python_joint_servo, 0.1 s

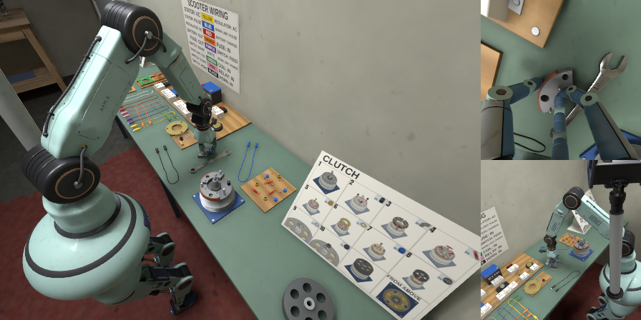R joints -17 39 111 -5 23 113, 426 136 18, 0 0 -100, -2 -100 0, 19, tips 0 -41 146, 6 1 147, -6 1 147. Torso joints 289. Base. Camera 109 -535 736, 41 55 -73, 79 -61 -2
arm.servo_j([-0.293, 0.679, 1.938, -0.090, 0.406, 1.966])
arm.gripper.move(0.019)
arm.move_thumb(0.000, -0.041, 0.146)
arm.move_index(0.006, 0.001, 0.147)
arm.move_middle(-0.006, 0.001, 0.147)
torso.move(0.289)
base.move(0.000, 0.000, 0.000)

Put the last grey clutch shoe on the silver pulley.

arm.gripper.move(0.022)
arm.move_thumb(0.000, -0.031, 0.144)
arm.move_index(-0.011, -0.006, 0.137)
arm.move_middle(0.012, -0.007, 0.137)
